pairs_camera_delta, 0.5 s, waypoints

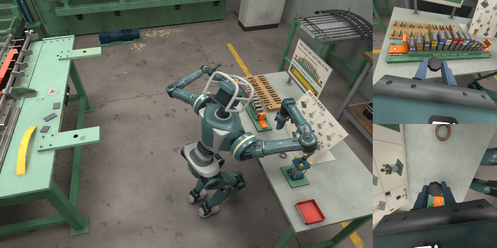R 620 18 1667, 3 68 73, -84 41 -35, 32. L 324 -339 1992, 87 39 31, -8 73 -68, 32. Base. Camera 2229, -1 -68 -73

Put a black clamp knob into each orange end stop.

R: position x=+0 y=+0 z=+0 grip=-32 | L: position x=+0 y=+0 z=+0 rotation rx=+0.0 ry=+0.0 rz=-0.1 grip=-32 | base forward=+12 left=+84 turn_left=-6.0
